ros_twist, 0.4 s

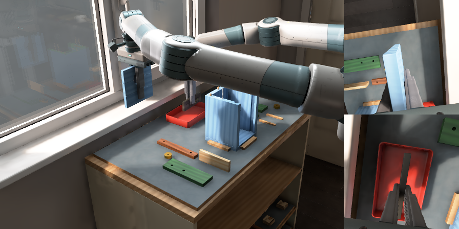R 802 -175 97, 0 0 -100, -100 5 0, 11. L 776 203 280, 0 0 -100, 99 -11 0, 11. Base. Camera -33 1121 816, 52 -72 -45, -82 -57 -4

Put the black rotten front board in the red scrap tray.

right_twist: {linear: {x: 0.003, y: -0.003, z: -0.074}, angular: {x: 0.00, y: 0.00, z: 0.00}}
right_gripper: {position: 0.000}
left_twist: {linear: {x: 0.000, y: 0.000, z: 0.000}, angular: {x: 0.00, y: 0.00, z: 0.00}}
left_gripper: {position: 0.000}
cmd_vel: {linear: {x: 0.000, y: 0.000}, angular: {z: 0.000}}
